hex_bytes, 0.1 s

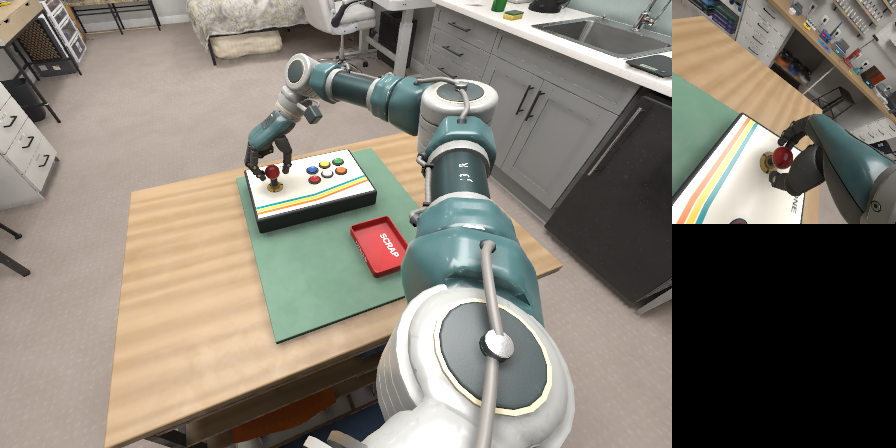R -149 442 574, 1 100 -1, -95 0 -31, 40, tips 15 19 125, 23 73 125, 6 73 126, -10 43 57, -22 41 51. Head -56 47. Camera 557, 0 74 68, 100 0 0

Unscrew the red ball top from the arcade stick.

7FE8078018017F49FD93280A80C8008008008008008008008007FE80F8017F9810800800
